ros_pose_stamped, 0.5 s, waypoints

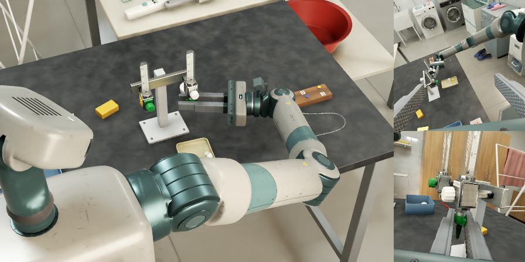R 591 -472 138, 47 88 1, 88 -47 0, 18. L 468 61 584, -21 -83 -51, -95 31 -11, 128. Camera -565 27 1329, 63 -29 -72, -43 -90 -1
right_pose: {position: {x: 0.5909, y: -0.4720, z: 0.1383}, orientation: {x: -0.604, y: -0.363, z: -0.608, w: 0.365}}
right_gripper: {position: 0.0176}
left_pose: {position: {x: 0.4680, y: 0.0611, z: 0.5838}, orientation: {x: 0.490, y: -0.719, z: 0.326, w: 0.369}}
left_gripper: {position: 0.1280}

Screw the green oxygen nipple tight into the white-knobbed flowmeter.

right_pose: {position: {x: 0.5900, y: -0.4720, z: 0.1378}, orientation: {x: -0.599, y: -0.374, z: -0.599, w: 0.377}}
right_gripper: {position: 0.0001}
left_pose: {position: {x: 0.4673, y: 0.0601, z: 0.5842}, orientation: {x: 0.490, y: -0.719, z: 0.327, w: 0.369}}
